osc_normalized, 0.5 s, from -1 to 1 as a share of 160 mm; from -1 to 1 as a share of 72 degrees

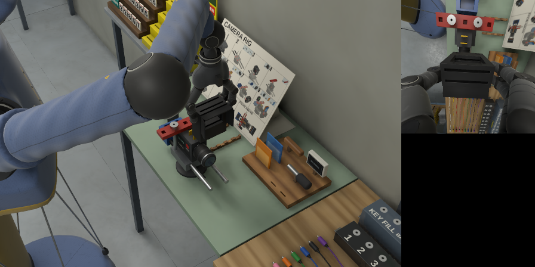R 654 -84 318, 0 1 -100, 93 37 1, 90, tips 0 -58 176, 15 54 178, -15 54 178. Base. Camera 406 -1204 1342, 14 70 -70, 98 -20 -1

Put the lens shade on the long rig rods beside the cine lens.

[0.127, -0.560, -0.506, -0.001, -0.003, -0.006, 0.02, 0.000, 0.000, 0.000, 0.000, 0.000, 0.000, 0.000, 0.000, 0.000, 0.000, 0.000, 0.000]
